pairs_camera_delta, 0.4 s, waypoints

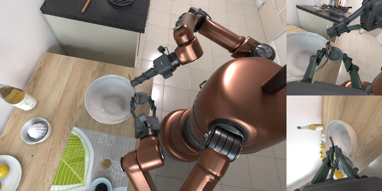R -36 -60 635, -83 43 37, 40 0 91, 6. L -7 26 653, -13 -64 75, 99 -4 14, 69. Camera 782, 11 -37 -92

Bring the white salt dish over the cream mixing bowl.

R: position x=+3 y=+7 z=+28 rotation rx=-10.1 ry=-13.9 rz=+1.5 grip=-6 | L: position x=+0 y=+0 z=+0 grip=-7
